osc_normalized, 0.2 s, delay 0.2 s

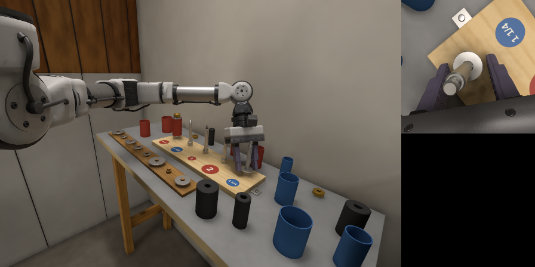R 645 -279 43, -30 -25 -92, -64 77 0, 45. Base. Camera 137 -335 327, 86 36 -35, 40 -92 4

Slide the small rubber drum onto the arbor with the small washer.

[-0.031, -0.003, 0.269, 0.060, -0.067, 0.054, 0.18, 0.000, 0.000, 0.000]
